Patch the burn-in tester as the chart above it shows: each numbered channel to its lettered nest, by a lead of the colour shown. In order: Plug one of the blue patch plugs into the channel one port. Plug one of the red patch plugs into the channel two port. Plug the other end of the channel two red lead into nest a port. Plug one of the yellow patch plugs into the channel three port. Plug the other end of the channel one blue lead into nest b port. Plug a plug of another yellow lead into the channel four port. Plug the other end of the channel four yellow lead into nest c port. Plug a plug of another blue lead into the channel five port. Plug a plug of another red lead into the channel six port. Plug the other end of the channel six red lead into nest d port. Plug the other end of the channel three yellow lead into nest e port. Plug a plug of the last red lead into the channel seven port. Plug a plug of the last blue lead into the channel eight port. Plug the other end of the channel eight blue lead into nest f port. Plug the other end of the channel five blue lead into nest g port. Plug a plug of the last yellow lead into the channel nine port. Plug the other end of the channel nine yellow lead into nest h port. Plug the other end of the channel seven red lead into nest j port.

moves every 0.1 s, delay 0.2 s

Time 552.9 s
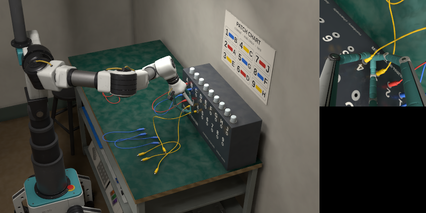C536 R537842709541591505448519583004t500487697i502505696m494505698e463748628

R505497500511500504500
R505497499511500503500
R505497500511500503500
R505497500511500503500
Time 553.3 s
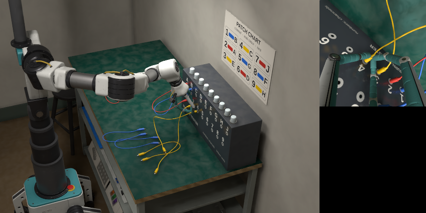C536 R538842709537592515448507585003t500488697i502505697m495505698e461750624

R506497500511500503500i475482485
R506497500511500503500
R507497500511500504500e495503491
R506497500510500503500
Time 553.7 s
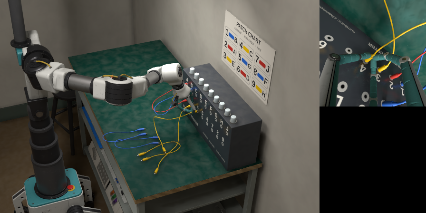C536 R538842709533591526448495585003t500489696i502505697m495506698e459751620

R507497501510499503500m527481484
R507497501510499503500
R507497501510500503500
R505498501509500503500
